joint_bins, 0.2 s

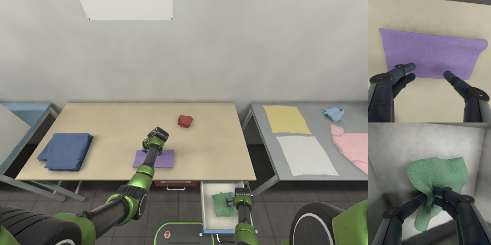R joints 21 -11 69 -25 -52 -97, 299 -300 678, 0 33 -95, 0 95 33, 7, tips 0 -11 142, 12 13 145, -12 12 145. L joints -11 16 69 -40 -90 -77, 566 201 864, 6 0 -100, 0 100 0, 55, tips 0 37 146, 12 -36 146, -12 -36 146. Torso joints 762. Base. Head 0 52. Camera 109 0 1762, 62 0 -78, 0 -100 0

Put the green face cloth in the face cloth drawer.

128 129 126 128 129 128 0 128 128 129 128 129 128 128 128 128 128 128 128 128 128 128 112 128 128 128 128 128 128 128 128 128 128 128 128 128 128 128
